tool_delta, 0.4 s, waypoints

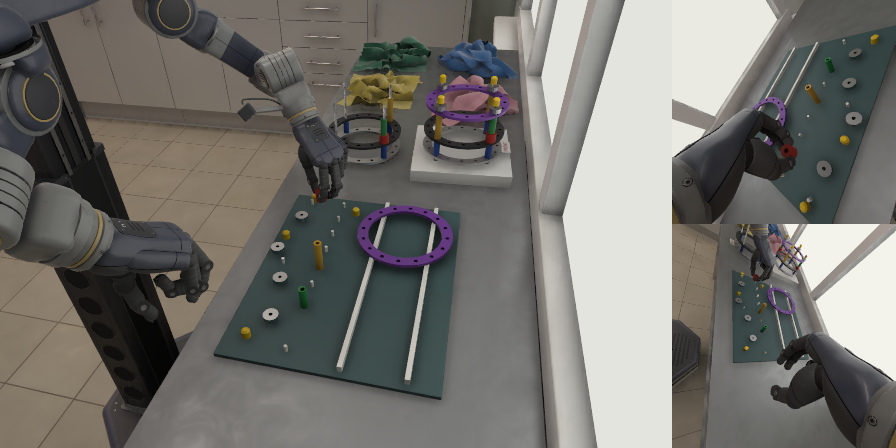R -213 423 411, 0 100 0, 75 0 66, 33, tips 14 23 125, 24 71 125, 6 71 126, -10 40 66, -21 39 59. L -54 557 817, 1 100 0, -64 0 77, 14, tips 15 -31 125, 25 -60 126, 6 -60 125, -10 -40 61, -21 -40 55. Base. Camera 641, -3 62 79, 100 4 0

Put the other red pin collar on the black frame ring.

R501500500500500500499t500500500m500501500r500501499l500500500 L440555453499500475487t502488497i498507498m499502499r500499496l500499497 B500500500
